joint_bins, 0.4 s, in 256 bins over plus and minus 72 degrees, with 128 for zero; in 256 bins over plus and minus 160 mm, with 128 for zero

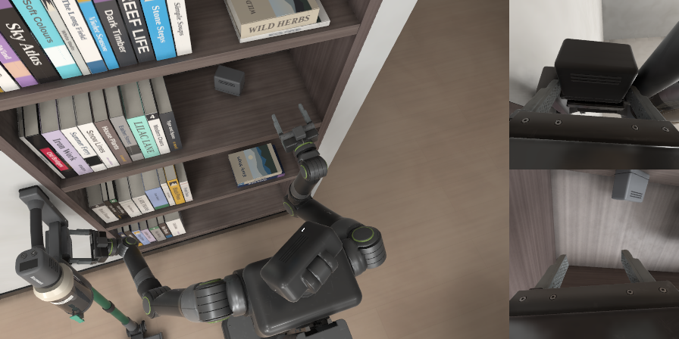R joints 49 -9 136 -15 -92 -13, 566 -140 1271, 100 5 1, -4 98 -19, 82. L joints 11 33 54 81 83 -73, 448 681 928, 11 78 61, -98 0 19, 104. Torso joints 696. Camera -32 215 2300, 39 -17 -91, -30 -95 5

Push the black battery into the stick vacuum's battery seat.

128 128 128 128 128 128 190 126 129 138 137 125 118 213 128
